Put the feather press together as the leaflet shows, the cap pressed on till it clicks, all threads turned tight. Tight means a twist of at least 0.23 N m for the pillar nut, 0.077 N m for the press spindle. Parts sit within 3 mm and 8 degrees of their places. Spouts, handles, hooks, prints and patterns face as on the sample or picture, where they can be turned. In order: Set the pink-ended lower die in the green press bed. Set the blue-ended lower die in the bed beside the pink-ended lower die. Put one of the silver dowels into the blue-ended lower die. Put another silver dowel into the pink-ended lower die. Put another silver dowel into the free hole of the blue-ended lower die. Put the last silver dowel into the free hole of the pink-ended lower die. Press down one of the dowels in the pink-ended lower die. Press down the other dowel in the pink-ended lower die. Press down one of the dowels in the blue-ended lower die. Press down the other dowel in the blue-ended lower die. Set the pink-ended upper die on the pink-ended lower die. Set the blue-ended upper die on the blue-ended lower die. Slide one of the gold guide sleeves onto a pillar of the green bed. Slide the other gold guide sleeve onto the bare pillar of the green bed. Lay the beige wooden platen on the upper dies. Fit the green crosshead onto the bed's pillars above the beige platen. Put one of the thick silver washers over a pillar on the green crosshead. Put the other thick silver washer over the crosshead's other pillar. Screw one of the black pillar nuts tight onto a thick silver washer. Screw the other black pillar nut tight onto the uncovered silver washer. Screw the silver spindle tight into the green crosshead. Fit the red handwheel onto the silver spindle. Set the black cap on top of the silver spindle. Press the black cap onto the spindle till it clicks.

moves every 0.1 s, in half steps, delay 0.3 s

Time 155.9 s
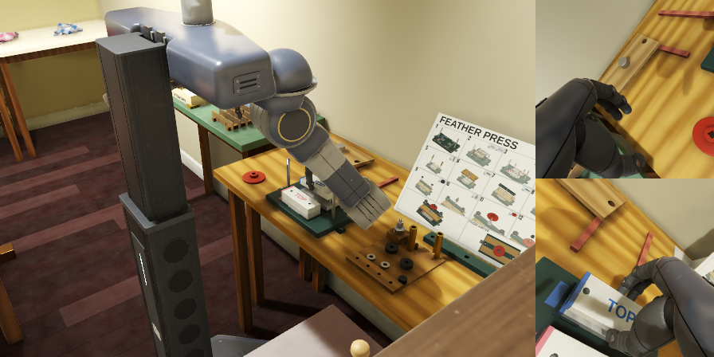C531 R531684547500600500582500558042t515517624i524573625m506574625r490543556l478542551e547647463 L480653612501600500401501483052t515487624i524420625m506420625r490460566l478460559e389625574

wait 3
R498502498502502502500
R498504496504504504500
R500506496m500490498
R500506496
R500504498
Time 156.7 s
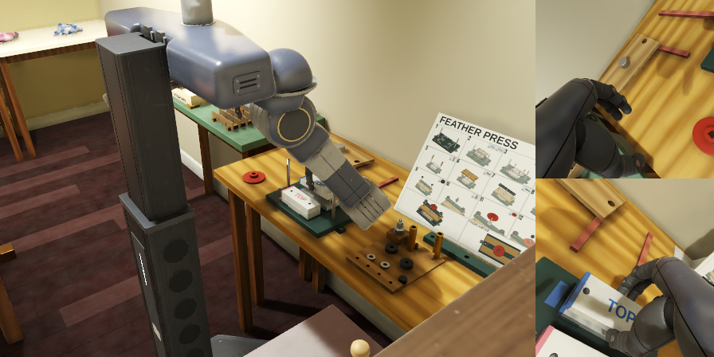C531 R531684547499600501582500557042t515517624i524573625m506574625r490543556l478542551e546647462 L480653612501600500401501483052t515487624i524420625m506420625r490460566l478460559e389625574

R500502498
R500502498
R500504498
hold
hold
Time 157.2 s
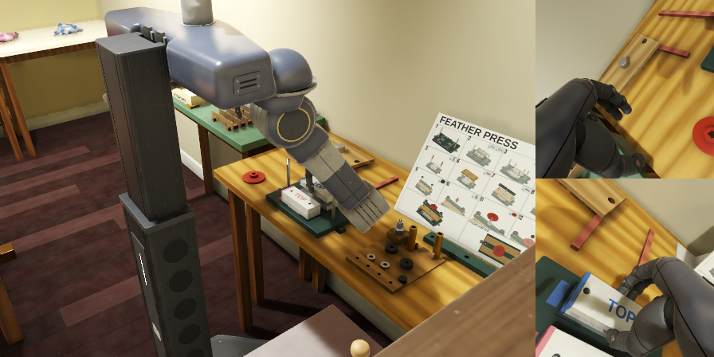C531 R531686547498600501582501557042t514517624i524573625m506574626r490543556l478542551e546648461 L480653612501600500401500483052t515487624i524420625m506420625r490460566l478460559e389625574

hold
R498506498e504496502
R498514498498500500500
R500512498
R500508498
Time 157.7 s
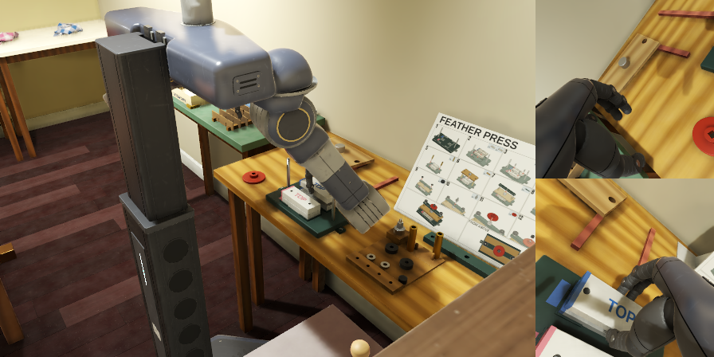C531 R531687547498600501582501557042t514517624i524573625m506574626r490543556l478542551e546647461 L480653612500600500401500483052t515487624i524420625m506420625r490460566l478460559e389625574

hold
hold
Rt501517497i499491498m500492498
Rt500506499i500497499m500497499
R498498496t500499500i500501500m500501500
R498494496t500498500i500502500m500502500
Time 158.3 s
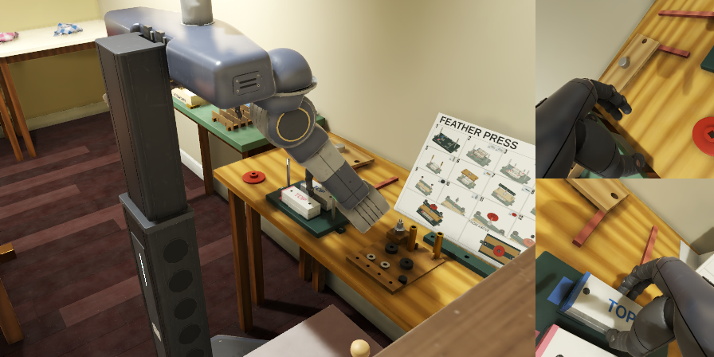C531 R531689547499600500582501557042t514517624i524573625m506574626r490543556l478542551e546647461 L479653612501600500401501483052t515487624i524420625m506420625r490460566l478460559e389625574

R500478498t500497500i500503500m500503500
R509462495500498500500t500496500i500504500m500504500
R536462481500492498500i500505500m500505500r500498504l501498502
R563470465500488500500t501499500r500499504l501497503e531482443
R581478451500484500500r500498507l500499504e534478417
R588482440500482500500r500500504l500499503e529474400
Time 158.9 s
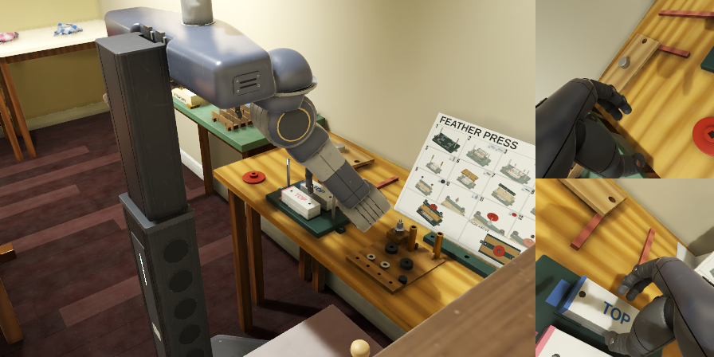C531 R533683546499600500582501558051t514512624i524578625m507578626r490543556l478542551e548646459 L479653612501600500401501483052t515487624i524420625m506420625r490460566l478460559e389625574

R588486432500480500500t500501500r500500504e522468391
R585486425500478500500r500500502l500500502e516460389
R579488421500478500500r500500502l501500502e510452390
R578488419500478500500e501444394
R574488416500478498500r500499501l501500502e495438399
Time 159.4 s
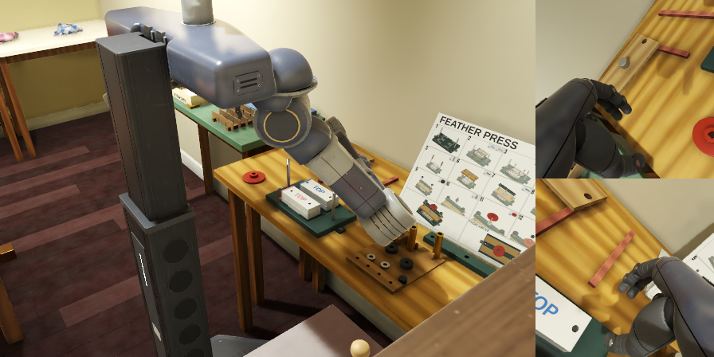C531 R556678531499600500571501571054t515512624i524581625m507581626r490541563l478539556e554638433 L480653612501600500401501483052t515487624i524420625m506420625r490460566l478460559e389625574

R570488412500478498500r500499501e490432405
R564490407500478500500l500500502e486426412
R558488407500480500500r500500501
R546490412500484500500
R533494425500486500500
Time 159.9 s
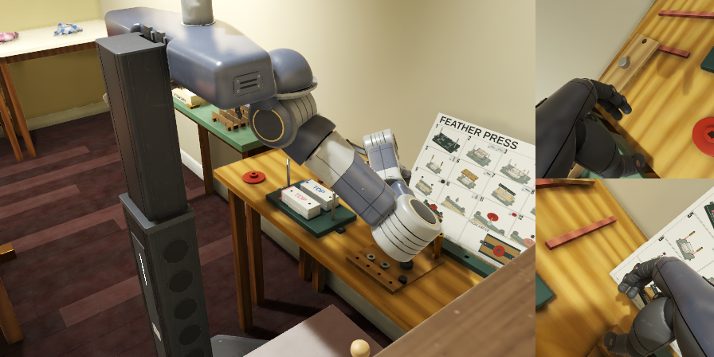C531 R574676511500600500556500583053t515513624i524581625m507581626r490540565l479539558e554625411 L480653611501600500401501483052t515487624i524420625m506420625r490460566l478460559e389625574

R517504449
R506512472500496500500
R501510488
hold
hold
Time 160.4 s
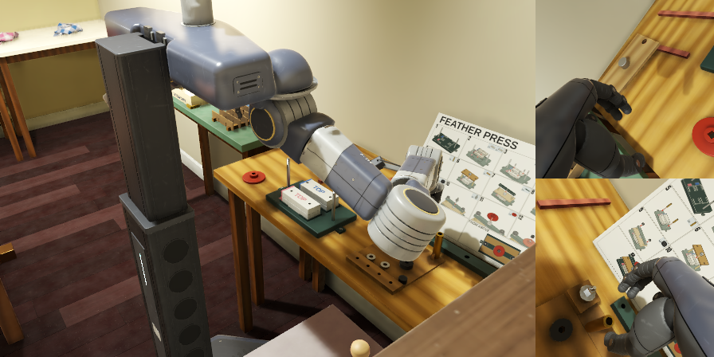C531 R585674490500600500544500590053t515513624i524581625m507581626r490540566l479539560e547610395 L480653611500600500401501483052t515487624i524420625m506420625r490460566l478460559e389625574

hold
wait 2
R496500502
hold
R498500500500498500500
hold
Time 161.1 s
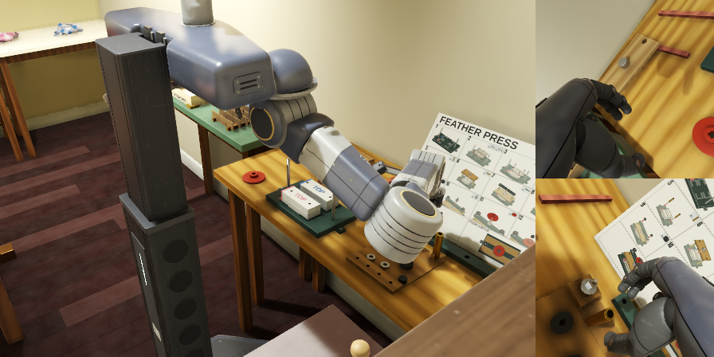C531 R586676489500600500544500590053t515513624i524581625m507581626r490540566l479539560e546611394 L480653611500600500401500483052t515487624i524420625m506420625r490460566l478460559e389625574

R498498498
R498500498t500504500i500496500m500495500
R498514498t500505500i500495500e502502502
R498528498t500505500i500495500m500494500e502506504
R498532498t500504500i500495500m500494500e497516506
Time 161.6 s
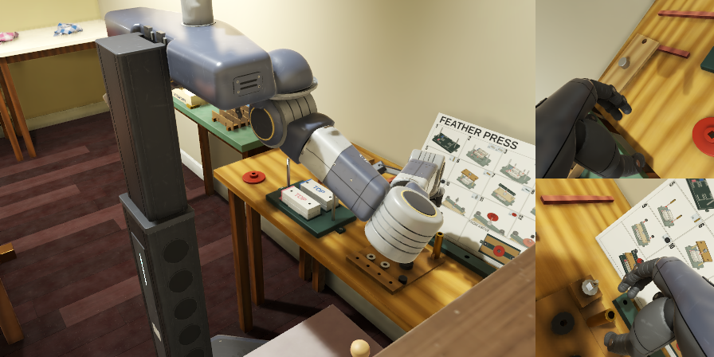C531 R585676489500600500543500590053t515513624i524581625m507581626r490540566l479539560e546611394 L480653611500600500401500483052t515487624i524420625m506420625r490460566l478460559e389625574

R498530498t500504500i500495500m500494500e495518506
R498522498t500504500i500495500m500494500
R500514498t500504500i500495500m500494500
R498508500t500504500i500495500m500494500
R498502500t500505500i500495500m500494500
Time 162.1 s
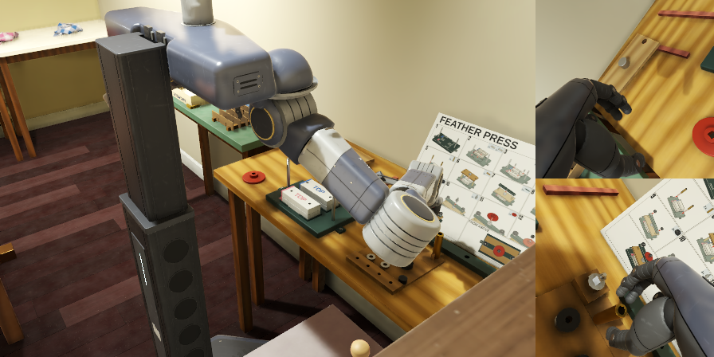C531 R585683489500600500543500590037t515520624i524572625m507571626r490540566l479539560e546613395 L480653611500600500401500483052t515487624i524420625m506420625r490460566l478460559e389625574

Rt500505500i500495500m500494500
Rt500505500i500495500m500494500
Rt500505500i500495500m500494500
Rt500505500i500495500m500494500
Rt500505500i500495500m500494500
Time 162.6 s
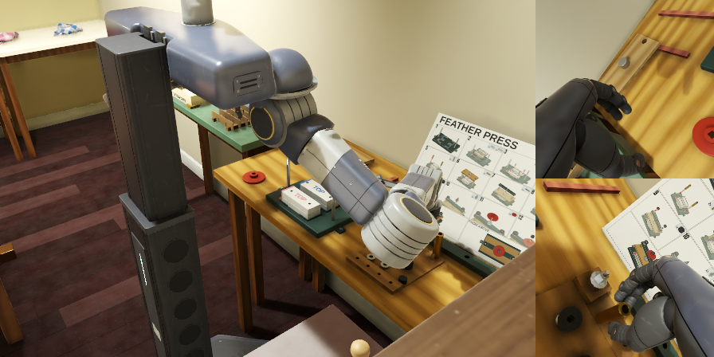C531 R585685489500600500543500590021t515527625i524564625m507561626r490540566l479539560e546614396 L480653611500600500401500483052t515487624i524420625m506420625r490460566l478460559e389625574

Rt499500500i500495500m500499499
Ri500495500
Ri500494500
Rt500507499i499499500m499496499
Rt502512497i499498498m499494498r500500498l500500498
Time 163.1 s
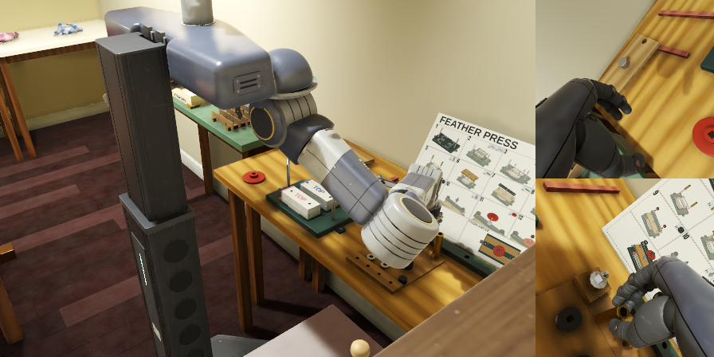C531 R585685489500600500543500590014t515528625i524557626m507557626r490540566l479539560e546614395 L480653611500600500401500483052t515487624i524420625m506420625r490460566l478460559e389625574

Rt502513497r500500497l501500497
Rt502511497i499496498
Rr500500497l501501497
R498496500r500500497
R498480500t500510497i499494498m500494497l500500498
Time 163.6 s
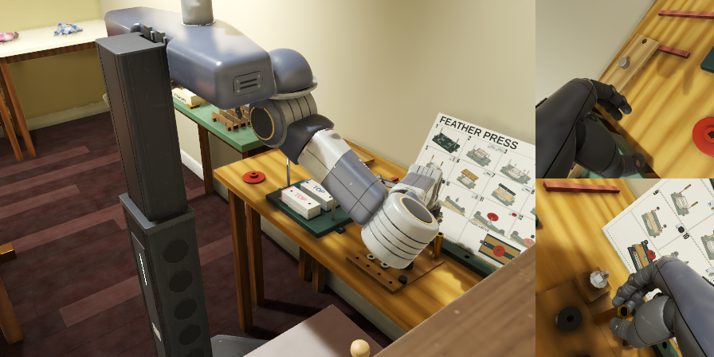C531 R585685489500600500543500590011t515531625i524557625m506556626r490540564l479539557e546614395 L480653611500600500401500483052t515487624i524420625m506420625r490460566l478460559e389625574

R496462502r500500497l500500498
R480454516l500500498
R463454535500498500500t500511497r500501497l500501498
R445460553500496500500t500513497m500493497r500501497l500501498
R432464564500496500500i498494498e529514533
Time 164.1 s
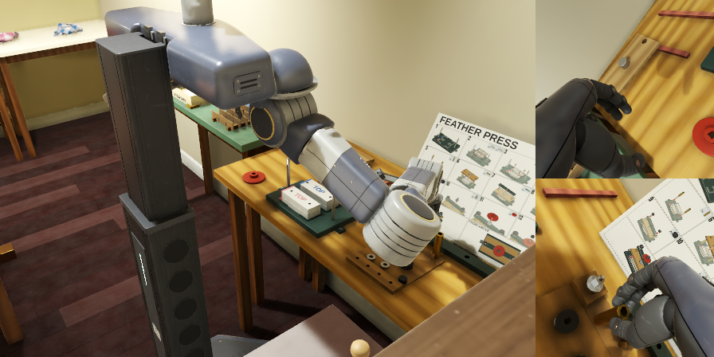C531 R585679490500600500543500590011t516531624i524557625m506556625r490540560l479540554e546613395 L480653611500600500401500483052t515487624i524420625m506420625r490460566l478460559e389625574

R426466570500496500500r500501498l500501499e536518543
R426468570500496500500l500501499
R426470570500494500500
R426470570500494500500r499502499
R426470570500496500500
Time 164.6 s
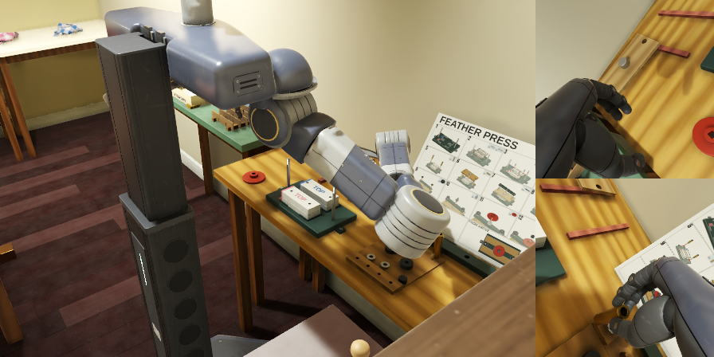C531 R566669508500600500539500592011t515531625i524557625m507556626r490542556l478541551e554616405 L480653612500600500401500483052t515487624i524420625m506420625r490460566l478460559e389625574

R426470570500496500500e544516596
R426472570500494500500e541508602
R428472570502494500500e530506611
R426472570502494500500e522504616
R426472568500494500500e513498622
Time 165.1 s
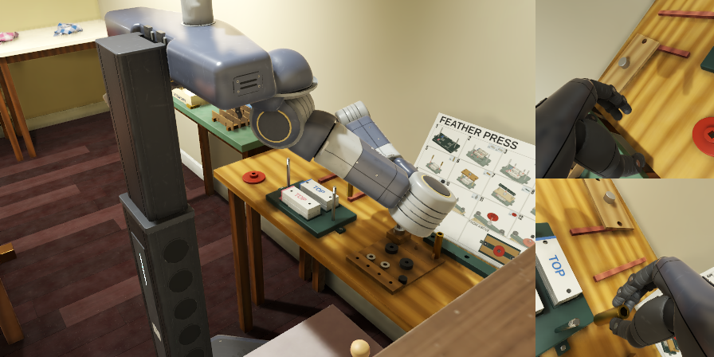C531 R548661525500600500535500594011t515531625i523557625m507556626r490543556l478542551e563622424 L480653612500600500401500483052t515487624i524420625m506420625r490460566l478460559e389625574

R426474568500494500500e503494623
R426474570e493490620
R426474570502496500500e484484617
R426474568502494500500e476482610
R432480560e471482598
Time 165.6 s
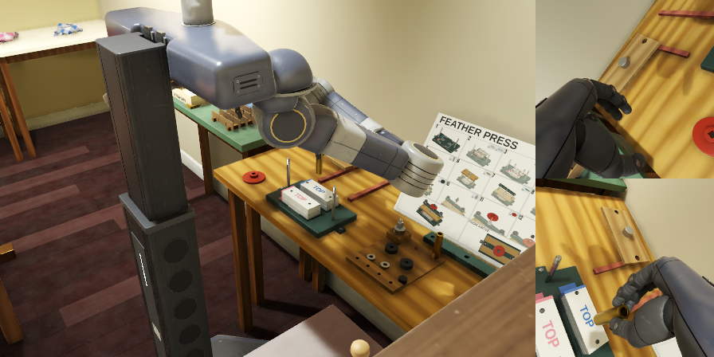C531 R527654547500600500531500595011t515531625i523557625m507556626r490543556l478542551e568621463 L480653612500600500401500483052t515487624i524420625m506420625r490460566l478460559e389625574

R441486551500496500500
R459498534
R476510518502498500500
R491510505
hold
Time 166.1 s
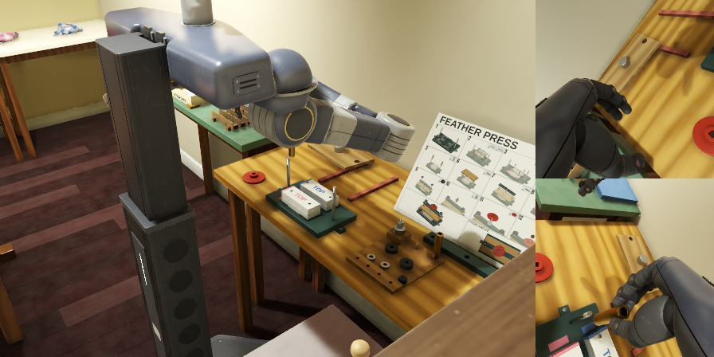C531 R511650562500600499527501596011t515531625i523557625m507556626r490543556l478542551e562617484 L479653612501600500401501483052t515487624i524420625m506420625r490460566l478460559e389625574

hold
hold
hold
hold
R500498496
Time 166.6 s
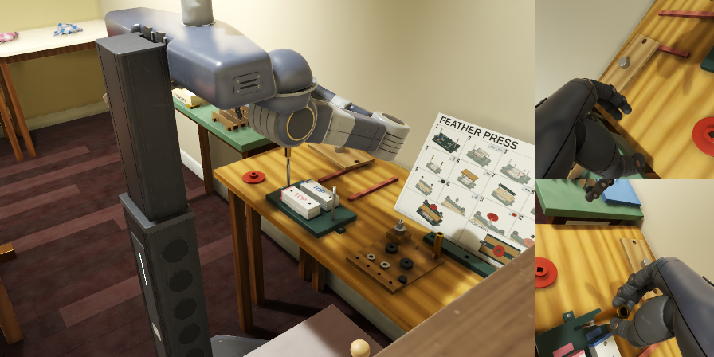C531 R509651564500600500527500596011t515531625i523557625m507556626r490543556l478542551e560618487 L480653612500600500401500483052t515487624i524420625m506420625r490460566l478460559e389625574

hold
R500498496
hold
Ri499495498m499492496
hold
R500500496498500500500
R500506498
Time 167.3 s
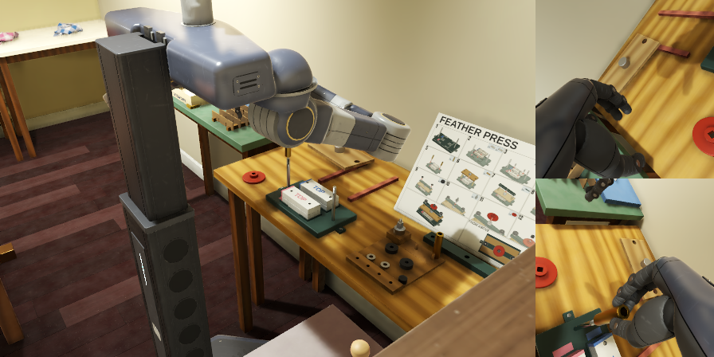C531 R509651564500600500527500596011t515531625i523557625m507556626r490543556l478542551e560618487 L480653612501600500401501483052t515487624i524420625m506420625r490460566l478460559e389625574

R500508498498500500500
R500506498
R498504498
R498504496
R500504496
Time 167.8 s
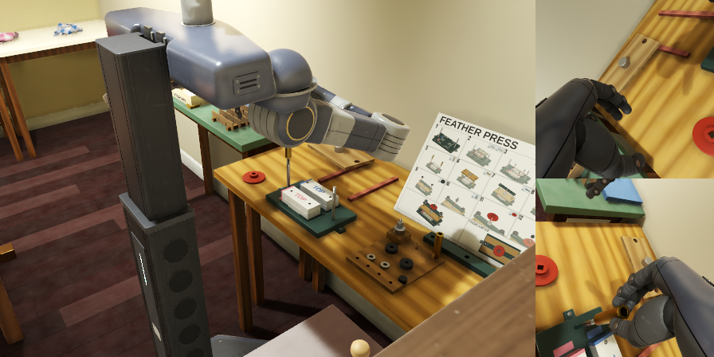C531 R509653564500600498527501596011t515531625i524557625m507556625r490543556l478542551e560618487 L480653612501600500401500483052t515487624i524420625m506420625r490460566l478460559e389625574

R500502498
R500502498
hold
hold
hold
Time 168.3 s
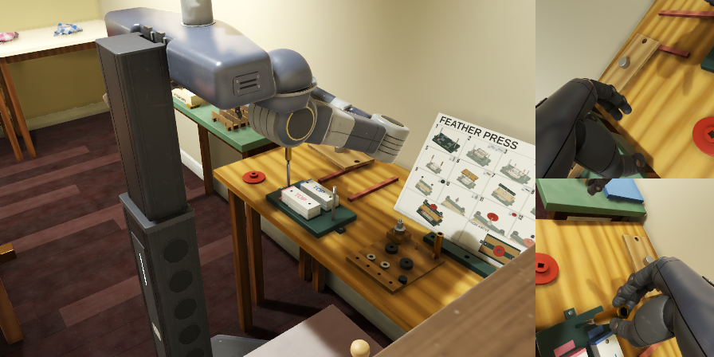C531 R509654564500600499527501596011t515531625i524557625m507556625r490543556l478542551e560619487 L480653612500600500401500483052t515487624i524420625m506420625r490460566l478460559e389625574

R498520498
R498546498498500498500e495516491
R500568496e493524487
R500576498e491530483
R500578498e490534481
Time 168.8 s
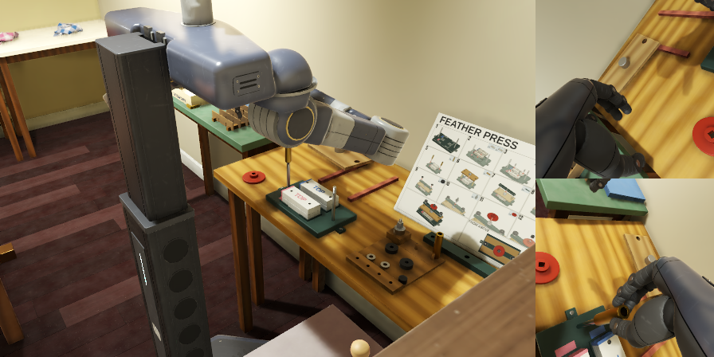C531 R509659564501600498527502596011t515531625i524557625m507556625r490543556l478542551e559621486 L480653612500600500401500483052t515487624i524420625m506420625r490460566l478460559e389625574

R500570496e489528483
R500552496e491522487
R500534496e495514491
R500520498
R500510498
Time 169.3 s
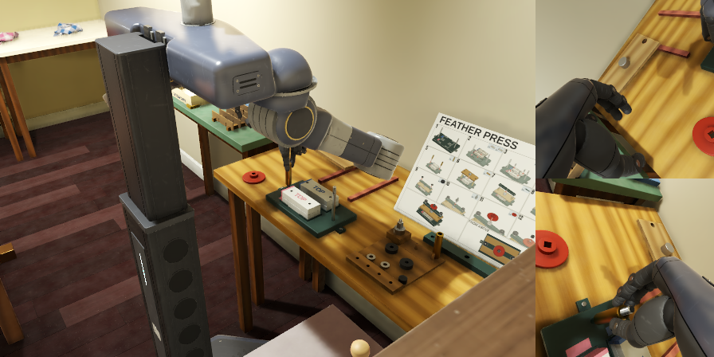C531 R509677564501600497527502596011t515531625i524557625m507556625r490543556l478542551e557628482 L479653612500600500401500483052t515487624i524420625m506420625r490460566l478460559e389625574

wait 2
Rt500510497i500497499m499494497
R500500496t500503499i500499500m500498499
R500498496t500499500i500501500m500501500
R500496496t500498500i500502500m500502500
R500486498t500497500i500503500m500503500
R500472498t500496500i500504500m500504500
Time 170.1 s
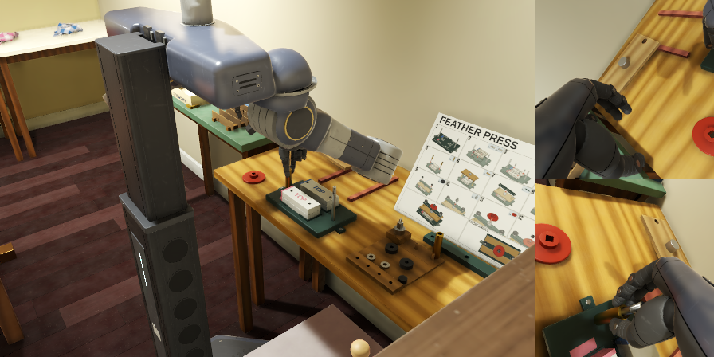C531 R509681564501600498527502596012t515530625i524557625m506556625r490543556l478542551e556630481 L480653612501600500401501483052t515487624i524420625m506420625r490460566l478460559e389625574

R498452498t500492500i500511500m500512500r500498504l500498504
R498440496t500495500m500511500r500499503l500499503e511474513
R498442496t500498499r500498507l501498506e511472513
R505454492r500499504l501500503e512480505
R524474476r500500504l500500503e520492476
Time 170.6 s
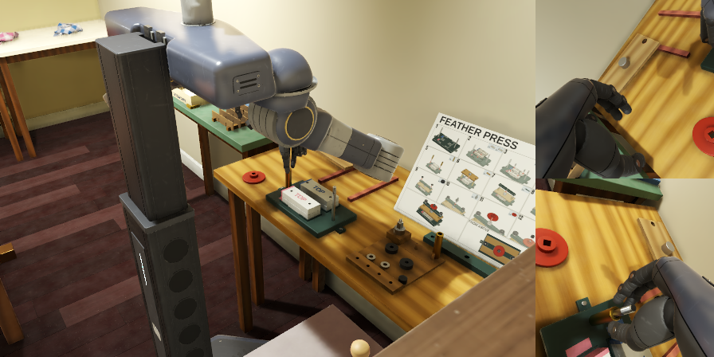C531 R509674564501600498527502596028t515523625i524566625m506565625r490542558l478541553e558626483 L480653612500600500401500483052t515487624i524420625m506420625r490460566l478460559e389625574

R546490456r500500502l500500502e529500444
R562500439r500500502e534504415
R572504430r500500502e533504397
R577504427r500500502l501500501e528498388
R577504427500500500500r500499501e520492385
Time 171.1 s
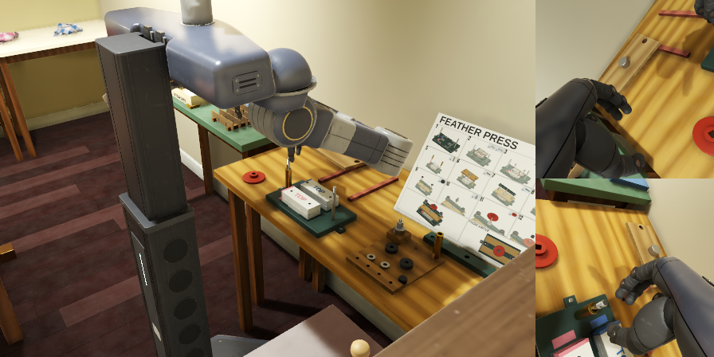C531 R516666557501600498527502596032t516523624i524570625m506570625r490541564l478540558e564624472 L479653612501600500401501483052t515487624i524420625m506420625r490460566l478460559e389625574

R577504427r500499501e512486383
R579504427500500500500e504480384
R579504427e496474387
R579504427e489468393
R577504427e483464398
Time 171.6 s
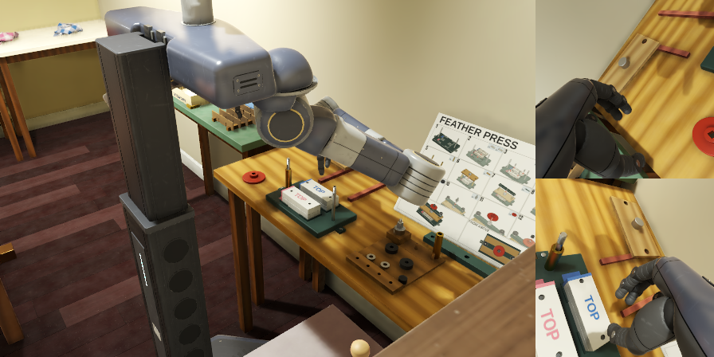C531 R537667538501600498526501596032t516523624i524570625m506570625r490540566l479540559e568622441 L480653612501600500401501483052t515487624i524420625m506420625r490460566l478460559e389625574

R577504427e478460406
R579504427502500500500e474456413
R579504427
R579504429
R577506429
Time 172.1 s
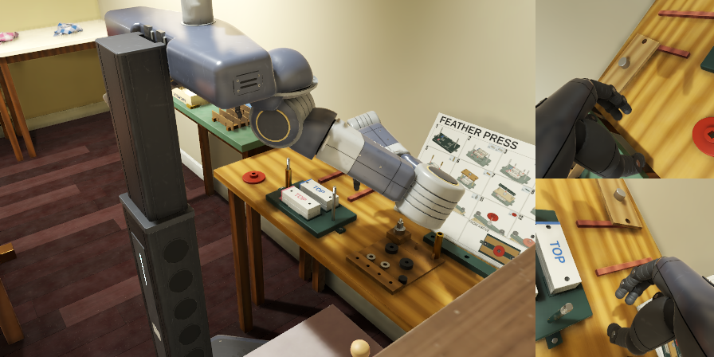C531 R559668518500600499526501596032t516523624i524570625m506570625r490540566l479540559e563612413 L480653611501600500401501483052t515487624i524420625m506420625r490460566l478460559e389625574

R577506427
R577506427500500500500
R577506429
R574508430e478502480
R566510438e485506489
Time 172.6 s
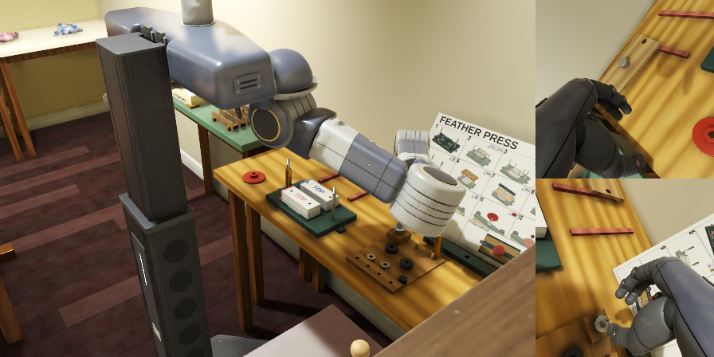C531 R581670499500600499527500596032t516523624i524570625m506570625r490540566l479540559e554603399 L480653611500600500401500483052t515487624i524420625m506420625r490460566l478460559e389625574

R555514447e488516495
R535520465e492520499
R518522483e498516504
R505514494e500508502
R498504498500500500500e500502500
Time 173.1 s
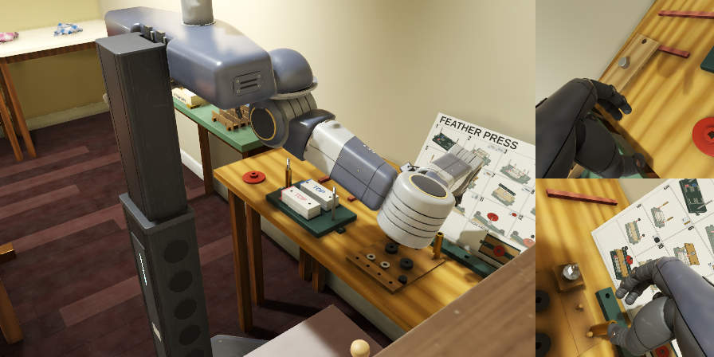C531 R599673482500600500527500596032t516523624i524570625m506570625r490540566l479540559e549606395 L480653611500600500401500483052t515487624i524420625m506420625r490460566l478460559e389625574

hold
hold
hold
hold
R498498502
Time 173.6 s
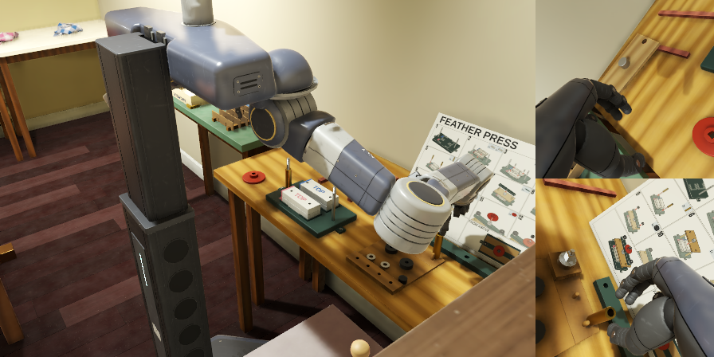C531 R600676481500600500527500596032t516523624i524570625m506570625r490540566l479540559e549608396 L480653611500600500401500483052t515487624i524420625m506420625r490460566l478460559e389625574

hold
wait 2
R498514500t499504500i500495500m500495500
R498530500
R498536500i500495500m500495500
R498530500t500503500i500495500m500495500
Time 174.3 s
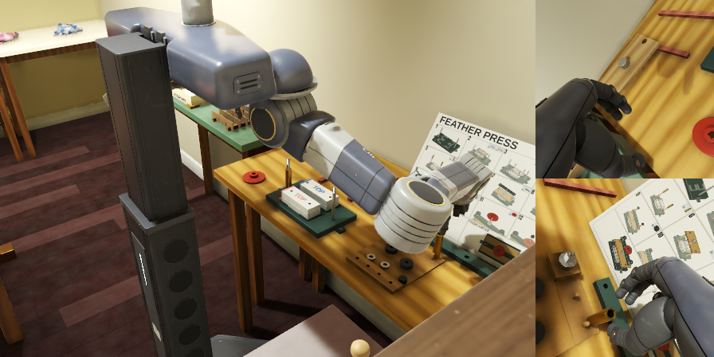C531 R600677481500600500527500596031t515524624i524569625m506569625r490540566l479540559e550608396 L480653611500600500401500483052t515487624i524420625m506420625r490460566l478460559e389625574

R498522500t500503500i500495500m500495500
R498514498t500503500i500495500m500495500
R498506498t500503500i500494500m500495500
Rt500503500i500494500m500495500
Rt500504500i500494500m500495500
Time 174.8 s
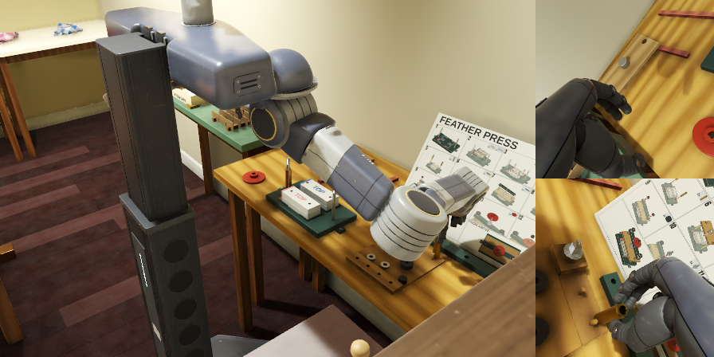C531 R600684481500600500527500596017t515529624i524561626m506561625r490540566l479540559e549613398 L480653611500600500401500483052t515487624i524420625m506420625r490460566l478460559e389625574

R498500500t500502499i499498499m500499499
Rt501507498i499498498m500498498r500500498l500500499
Rt501512497i498496498m500497498r500500497l500500497
Rm500496498
Ri499494498m499495498r500500497
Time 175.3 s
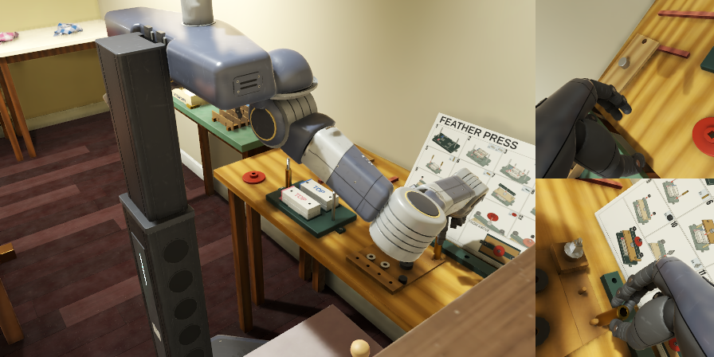C531 R600685481500600500527500596013t515530624i524557625m506558625r490540566l479540559e549613398 L480653611500600500401500483052t515487624i524420625m506420625r490460566l478460559e389625574

R498496498r500500497l501501498
R498480498l501501498e502486496
R496462502m500495498r500500497l501501498e505474492
R479456512500494498500l500500498e505474492
R458460524500488500500r500501497l500500498e505478494
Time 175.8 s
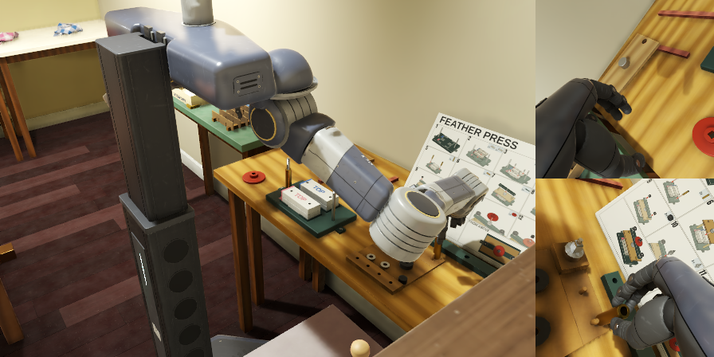C531 R600683481500600500527500596011t515531624i524557625m506557625r490540561l479540555e549612397 L480653611500600500401500483052t515487624i524420625m506420625r490460566l478460559e389625574

R436458539500480500500e508478499
R421456549500476500500r500501498l500501498e514474503
R413456554500472500500e519476510
R413456552500470500500e523480516
R413456552502470500500r500501499e528478523
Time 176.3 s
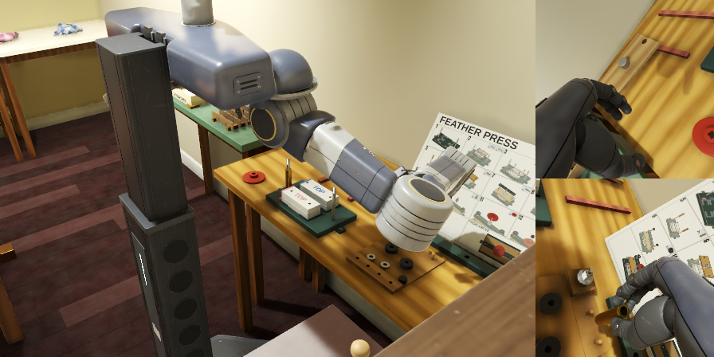C531 R589673488501600500516500599011t515531624i524557625m506557625r490541558l479541552e550607396 L480653611500600500401500483052t515487624i524420625m506420625r490460566l478460559e389625574

R413456552502470502500
R415456553500470502500
R415456555500470500500r499502499
R413456554500470500500e544482552
R413458552500472502500e545480562
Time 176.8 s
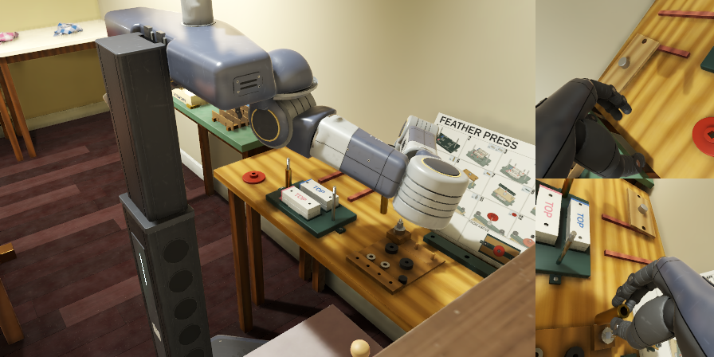C531 R564660504500600500485500599011t515531624i524557625m506557625r490542556l478542551e559599403 L480653611500600500401500483052t515487624i524420625m506420625r490460566l478460559e389625574

R420464547502476502500e539484564
R430474542502480500500e533488559
R451492528500488500500e522496548
R471506515500494500500e511506529
R486508505e505504512
